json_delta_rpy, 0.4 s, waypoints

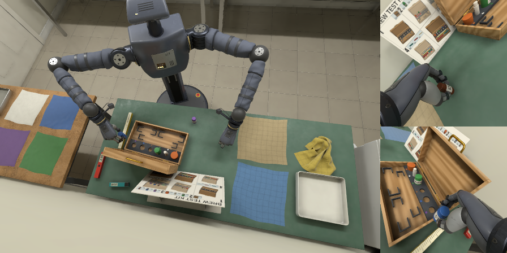R 423 -360 929, -3 20 -98, 99 12 -1, 25, tips 15 26 124, 24 66 126, 6 66 125, -10 42 56, -22 41 51. L 595 211 843, 0 0 -100, -72 70 0, 16, tips 15 -29 124, 24 -58 125, 6 -61 125, -10 -43 56, -22 -42 50. Base. Camera 887 46 1960, -36 0 -93, 24 97 -10

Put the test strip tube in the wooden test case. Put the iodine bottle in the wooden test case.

{"right": {"position": {"x": 43.0, "y": 54.1, "z": -7.8}, "rotation": {"roll": 0.1, "pitch": -0.1, "yaw": -11.9}, "grip": 0.10, "thumb": {"thumb_x": 3.0, "thumb_y": 14.0, "thumb_z": -3.0}, "index": {"index_x": -2.0, "index_y": -9.0, "index_z": -2.0}, "middle": {"middle_x": -0.2, "middle_y": -5.8, "middle_z": -2.0}, "ring": {"ring_x": -0.1, "ring_y": 0.2, "ring_z": -0.3}, "little": {"little_x": 0.7, "little_y": -0.8, "little_z": 0.3}}, "left": {"position": {"x": 0.3, "y": -0.2, "z": -0.1}, "grip": 0.01, "thumb": {"thumb_x": 1.9, "thumb_y": -13.2, "thumb_z": -3.5}, "index": {"index_x": -1.9, "index_y": 8.1, "index_z": -3.0}, "middle": {"middle_x": -0.2, "middle_y": 4.6, "middle_z": -1.8}, "ring": {"ring_x": -0.1, "ring_y": -0.3, "ring_z": -0.1}, "little": {"little_x": 0.4, "little_y": 0.0, "little_z": -0.1}}}
